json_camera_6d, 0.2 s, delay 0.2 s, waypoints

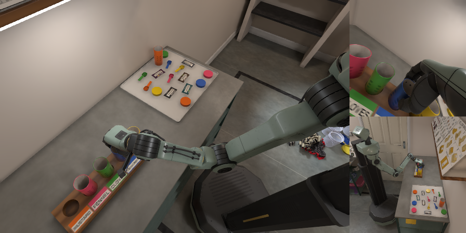R -231 132 760, -18 46 87, -78 -61 16, 49, tips 19 19 149, 31 88 150, 8 88 150, -14 52 68. Base. Camera 822, 4 -56 -83
{"arm": {"position": [-0.231, 0.132, 0.760], "rotation": [-0.602, 0.650, -0.464, -0.779, -0.606, 0.160], "gripper": 0.049, "thumb": [0.019, 0.019, 0.149], "index": [0.031, 0.088, 0.150], "middle": [0.008, 0.088, 0.150], "ring": [-0.014, 0.052, 0.068]}, "base": [0.000, 0.000, 0.000]}

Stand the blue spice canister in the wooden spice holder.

{"arm": {"position": [-0.232, 0.133, 0.761], "rotation": [-0.601, 0.651, -0.463, -0.779, -0.606, 0.159], "gripper": 0.049, "thumb": [0.019, 0.018, 0.149], "index": [0.031, 0.089, 0.150], "middle": [0.008, 0.089, 0.150], "ring": [-0.014, 0.051, 0.068]}, "base": [0.000, 0.000, 0.000]}
